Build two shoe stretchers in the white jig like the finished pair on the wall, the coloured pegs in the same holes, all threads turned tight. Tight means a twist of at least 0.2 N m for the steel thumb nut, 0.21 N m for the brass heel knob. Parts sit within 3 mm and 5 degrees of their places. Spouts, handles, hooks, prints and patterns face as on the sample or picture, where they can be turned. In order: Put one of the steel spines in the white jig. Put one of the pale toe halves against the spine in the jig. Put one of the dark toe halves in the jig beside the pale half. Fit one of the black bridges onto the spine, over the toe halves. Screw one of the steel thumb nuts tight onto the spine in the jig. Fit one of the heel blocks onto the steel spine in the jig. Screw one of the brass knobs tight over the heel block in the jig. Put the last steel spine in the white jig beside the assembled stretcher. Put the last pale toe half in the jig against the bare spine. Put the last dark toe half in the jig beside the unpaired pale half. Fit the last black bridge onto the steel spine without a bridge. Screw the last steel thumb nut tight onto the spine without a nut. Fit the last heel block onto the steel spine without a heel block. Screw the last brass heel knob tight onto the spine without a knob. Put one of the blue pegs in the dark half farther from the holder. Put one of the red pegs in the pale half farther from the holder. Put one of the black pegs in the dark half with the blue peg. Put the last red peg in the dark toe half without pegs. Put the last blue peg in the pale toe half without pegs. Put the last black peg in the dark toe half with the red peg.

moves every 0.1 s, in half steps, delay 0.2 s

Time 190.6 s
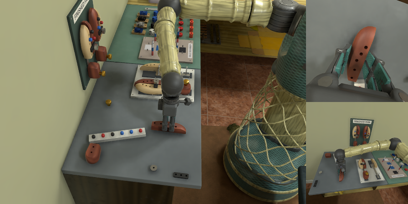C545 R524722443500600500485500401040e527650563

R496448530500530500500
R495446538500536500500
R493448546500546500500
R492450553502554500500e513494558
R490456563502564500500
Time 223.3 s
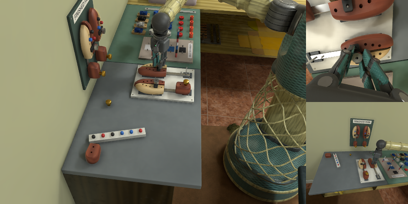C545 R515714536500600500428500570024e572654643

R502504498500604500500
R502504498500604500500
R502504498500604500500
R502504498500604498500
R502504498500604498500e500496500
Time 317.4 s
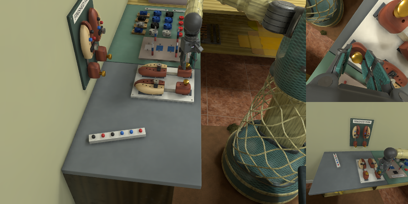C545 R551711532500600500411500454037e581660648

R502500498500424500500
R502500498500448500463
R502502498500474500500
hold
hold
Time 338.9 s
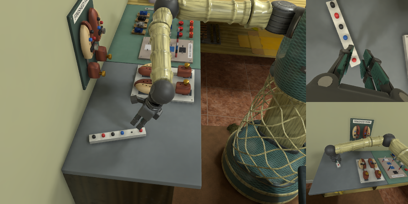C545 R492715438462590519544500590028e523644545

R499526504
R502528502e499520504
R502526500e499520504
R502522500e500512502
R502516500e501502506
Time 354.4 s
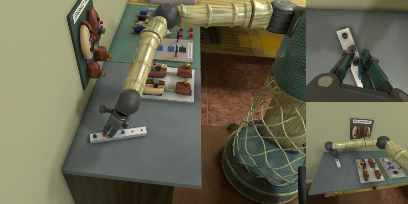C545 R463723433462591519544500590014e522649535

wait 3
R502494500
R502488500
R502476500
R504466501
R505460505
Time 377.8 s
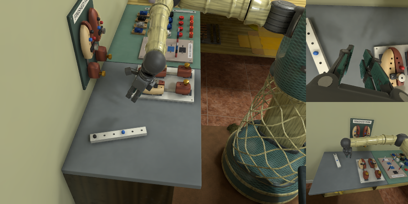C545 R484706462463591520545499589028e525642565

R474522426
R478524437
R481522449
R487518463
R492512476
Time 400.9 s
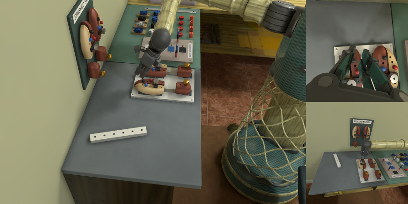C545 R494704511465592518545500589020e547649616

R519442518491500484540
R522448521490500480540
R524458521488500477540
R524468521488502477500
R522480521490502478500
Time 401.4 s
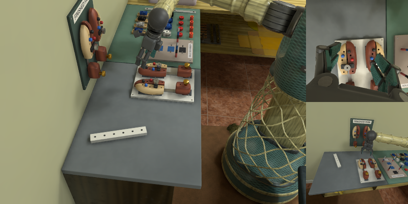C545 R499690516480598509544501590106e552651622

R521490518492500480500
R519498516493500484500
R516500513494500487500
R511500508496500491500
R507500504497500495500
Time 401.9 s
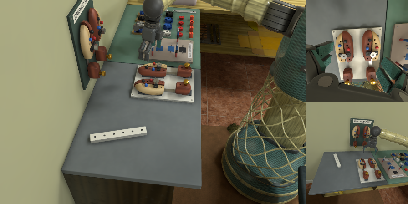C545 R503687521497600501545500589112e555653626

hold
hold
hold
R507502495500498500500
R513502488500494500486
R521502478500488500500
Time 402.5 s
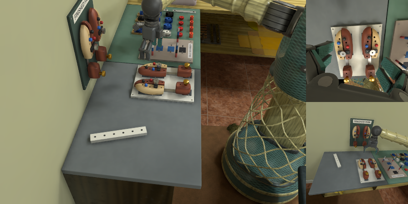C545 R504687521499600500545501589112e556653627

R529506469500484500500
R534522464500480500500
R536544460500478500500
R536570460500478500500
R536588462500478500500
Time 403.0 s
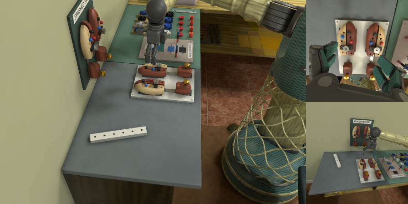C545 R511690514499600500531500595098e553652624

R533584466500480500500
R531566469498482500500
R525540476498488500500
R517518485500492500500
R510508492
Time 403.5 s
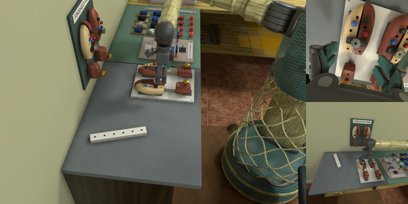C545 R519709505500600500515500599098e550651620

R505508497
R502518500
R502528500
R502536500
R502540500
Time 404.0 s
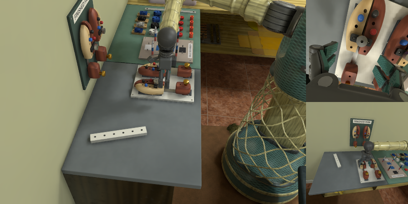C545 R521714503500600500511500599098e549651619

R502538500
R502530498
R502520498
R502514500
hold
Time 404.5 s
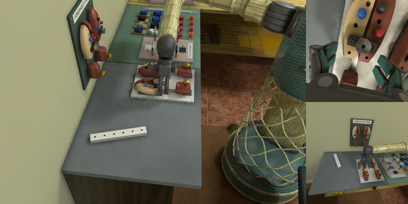C545 R520723503500600500511500599098e549652618

hold
R502500500500500500474
hold
hold
hold
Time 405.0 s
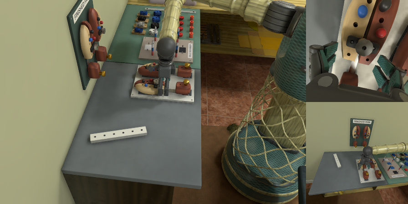C545 R520725503500600500511500599094e549652618

hold
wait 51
R502500500500500500513
hold
hold
hold
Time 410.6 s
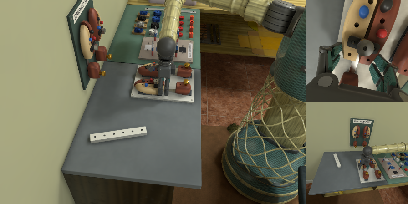C545 R520725503500600500511500599080e549652618

hold
hold
R502494498
R502488498
R502476500
R502464500
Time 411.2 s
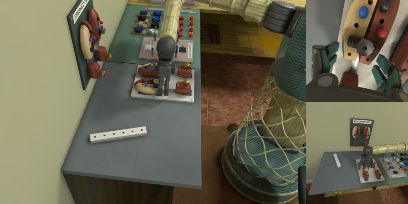C545 R520723503500600500511500599093e549652618

R499450506
R494438511500500500518
R484428521
R474424529
R469426535
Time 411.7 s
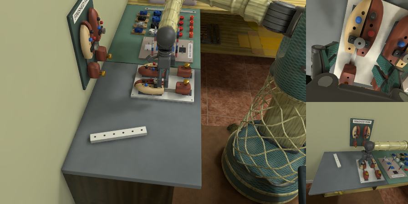C545 R518708505500600500511500599108e551652621

R468430537
R468438539
R468448539
R471462535
R473476531
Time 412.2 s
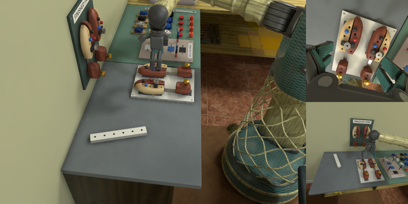C545 R509690516500600500511500599111e555653625

R481488523
R489496512
R497500506
hold
hold
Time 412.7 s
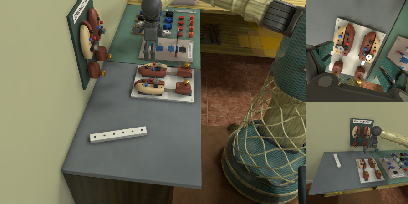C545 R504687521500600500511500599111e556654627

hold
hold
hold
hold
hold
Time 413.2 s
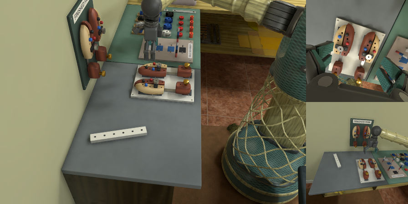C545 R504687521500600500511500599111e556654627

hold
hold
hold
hold
hold
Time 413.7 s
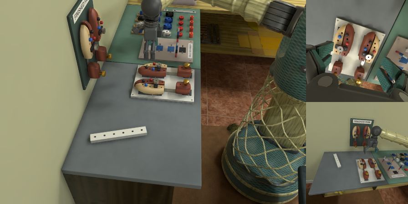C545 R504687521500600500511500599111e556654627

done
